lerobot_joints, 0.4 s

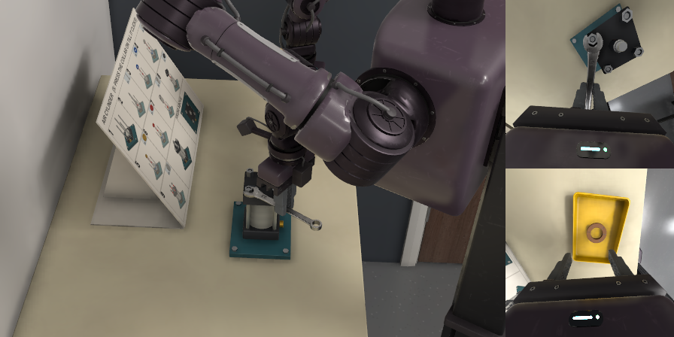R joints 99 52 -128 102 -59 -1 -158, 448 -285 934, 0 0 -100, -91 -43 0, 70. L joints 117 9 -130 132 -47 -1 16, 281 55 994, 0 -1 -100, -12 -99 1, 12. Torso joints 849. Base. Camera -228 1002 1995, 40 -65 -65, -85 -53 2
{"right_j1.pos": 98.8, "right_j2.pos": 52.3, "right_j3.pos": -127.6, "right_j4.pos": 101.8, "right_j5.pos": -58.7, "right_j6.pos": -0.9, "right_j7.pos": -157.6, "right_grip.pos": 64, "left_j1.pos": 116.8, "left_j2.pos": 9.2, "left_j3.pos": -129.7, "left_j4.pos": 131.9, "left_j5.pos": -46.9, "left_j6.pos": -1.1, "left_j7.pos": 16.3, "left_grip.pos": 11, "t1.pos": 848.8, "forward.pos": 0.0, "left.pos": 0.0, "turn_left.pos": 0.0}

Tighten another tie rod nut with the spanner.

{"right_j1.pos": 98.6, "right_j2.pos": 52.1, "right_j3.pos": -127.6, "right_j4.pos": 101.7, "right_j5.pos": -58.5, "right_j6.pos": -1.0, "right_j7.pos": -157.5, "right_grip.pos": 64, "left_j1.pos": 115.2, "left_j2.pos": 14.9, "left_j3.pos": -130.5, "left_j4.pos": 132.9, "left_j5.pos": -49.3, "left_j6.pos": -2.8, "left_j7.pos": -3.6, "left_grip.pos": 0, "t1.pos": 850.3, "forward.pos": 0.0, "left.pos": 0.0, "turn_left.pos": 0.0}
